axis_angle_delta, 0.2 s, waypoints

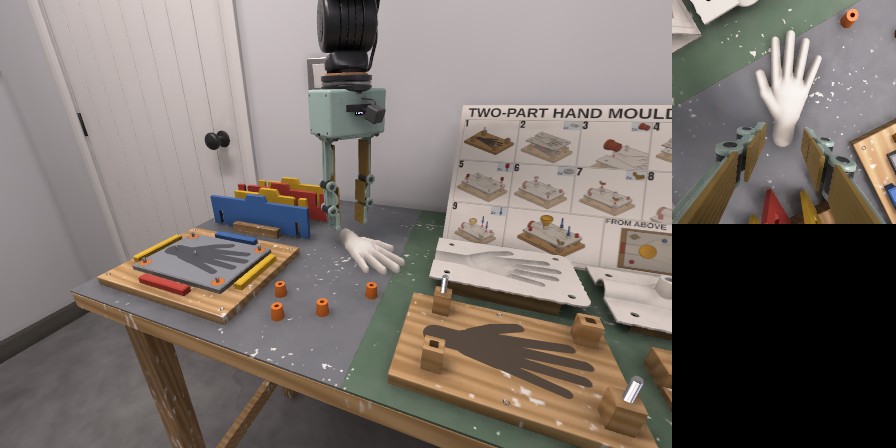R 732 -48 64, 0 0 -100, -26 97 0, 52. Camera 164 131 308, 88 -24 -41, -27 -96 -2

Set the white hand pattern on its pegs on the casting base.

position: 0.0 -0.1 -2.1; rotation: 0.69 -0.40 -0.60 0.1
